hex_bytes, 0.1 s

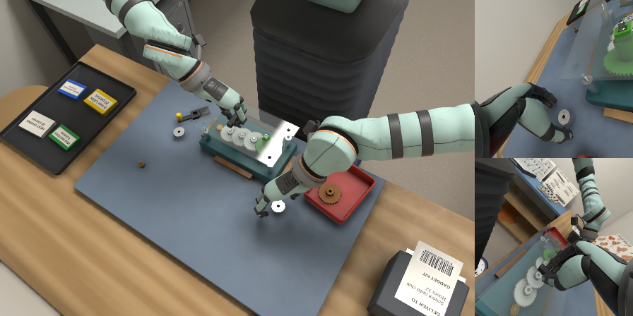R -68 619 454, 8 100 1, 84 -6 -54, 7, tips 13 28 104, 18 48 105, 4 49 105. L 17 688 287, 0 100 0, 93 0 38, 54, tips 13 -6 105, 18 -73 106, 3 -73 106. Base. Camera 1558, -8 86 50, 100 10 0

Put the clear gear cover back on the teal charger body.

7FF7FB819800800800FFF800800800800800800800800800800800800800800800540800800800800800800800800800800800800
